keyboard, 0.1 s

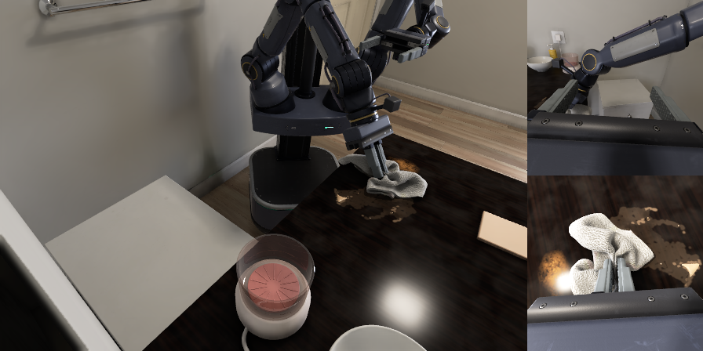R 284 437 539, 36 79 -50, -81 0 -59, 8. L 312 243 792, -81 7 -59, -59 2 81, 110. Camera 1213, 2 65 76, 100 -2 0

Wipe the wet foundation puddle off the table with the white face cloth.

R> d4 w3 x4
